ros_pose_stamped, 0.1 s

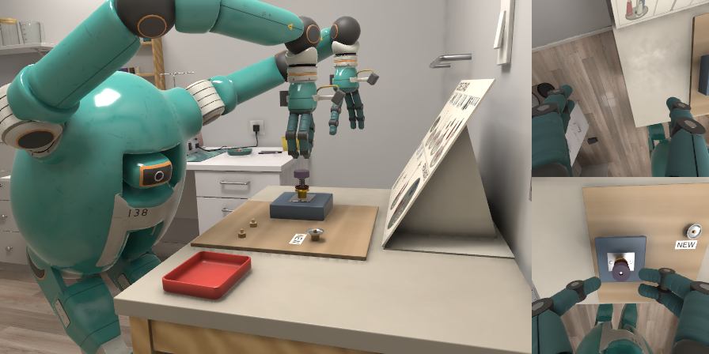R 480 113 127, -1 0 -100, 31 -95 0, 47, tips 0 -34 133, 12 30 131, -12 30 131. L 444 393 161, 0 0 -100, 0 -100 0, 126, tips 0 75 145, 12 -74 147, -12 -74 147. Camera 918 -644 266, -57 80 -20, 82 57 -4
right_pose: {position: {x: 0.4798, y: 0.1132, z: 0.1270}, orientation: {x: -0.988, y: -0.157, z: 0.002, w: 0.002}}
right_gripper: {position: 0.0468}
right_thumb: {thumb_x: 0.0000, thumb_y: -0.0338, thumb_z: 0.1334}
right_index: {index_x: 0.0115, index_y: 0.0301, index_z: 0.1308}
right_middle: {middle_x: -0.0115, middle_y: 0.0301, middle_z: 0.1308}
left_pose: {position: {x: 0.4441, y: 0.3929, z: 0.1608}, orientation: {x: 1.000, y: 0.000, z: 0.000, w: 0.000}}
left_gripper: {position: 0.1261}
left_thumb: {thumb_x: 0.0000, thumb_y: 0.0751, thumb_z: 0.1454}
left_index: {index_x: 0.0115, index_y: -0.0741, index_z: 0.1465}
left_middle: {middle_x: -0.0115, middle_y: -0.0741, middle_z: 0.1465}

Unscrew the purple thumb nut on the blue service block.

right_pose: {position: {x: 0.4797, y: 0.1140, z: 0.1233}, orientation: {x: -0.992, y: -0.123, z: 0.002, w: 0.003}}
right_gripper: {position: 0.0483}
right_thumb: {thumb_x: 0.0000, thumb_y: -0.0361, thumb_z: 0.1355}
right_index: {index_x: 0.0115, index_y: 0.0293, index_z: 0.1308}
right_middle: {middle_x: -0.0115, middle_y: 0.0293, middle_z: 0.1308}
left_pose: {position: {x: 0.4440, y: 0.3928, z: 0.1605}, orientation: {x: 1.000, y: 0.000, z: 0.000, w: 0.000}}
